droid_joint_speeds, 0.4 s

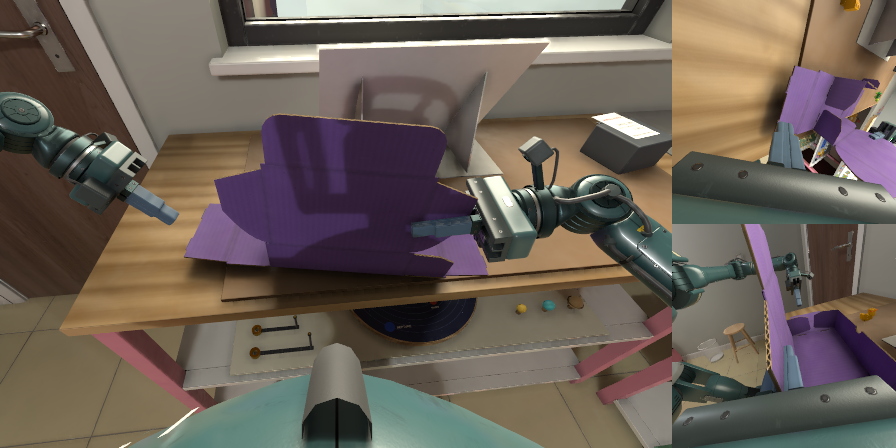R joints 24 54 -27 114 -52 59 -66, 390 -111 140, 1 98 -19, 100 -1 1, 3. L joints 88 67 -94 88 129 -74 -166, 467 281 83, -3 -65 -76, 2 -76 65, 0. Torso joints 262. Base. Head 0 46. Camera 108 2 431, 70 0 -71, 0 -100 0

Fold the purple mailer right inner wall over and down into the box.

[-0.03, 0.00, 0.02, 0.00, 0.02, 0.00, -0.03, 1.00, -0.67, 0.00, 0.52, -0.09, -0.14, 0.11, -0.21, 1.00, 0.002, 0.000, 0.000, 0.000, 0.00, 0.00]
